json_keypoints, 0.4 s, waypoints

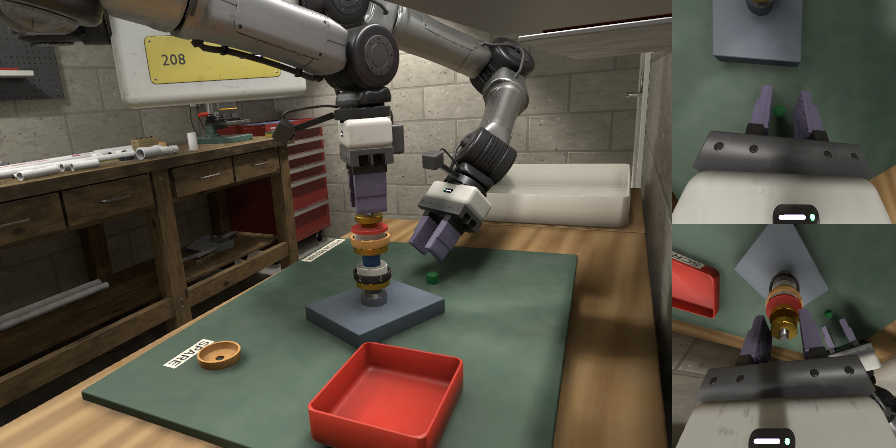R 359 129 178, 0 0 -100, -97 25 0, 36. L 293 257 76, 11 -70 -71, -99 -15 0, 29. Base. Camera 920 -123 306, -91 33 -25, 36 93 -8
{"right": {"points": [358.7, 128.9, 298.1, 386.1, 121.5, 178.2, 332.0, 135.6, 178.0]}, "left": {"points": [279.8, 341.3, 160.3, 268.4, 253.6, 75.6, 316.7, 261.0, 75.6]}, "base": [0.0, 0.0, 0.000]}

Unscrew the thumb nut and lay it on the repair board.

{"right": {"points": [358.8, 129.1, 297.9, 380.5, 110.8, 178.0, 337.5, 146.5, 177.8]}, "left": {"points": [279.7, 341.2, 160.4, 268.4, 253.5, 75.6, 316.7, 261.0, 75.6]}}
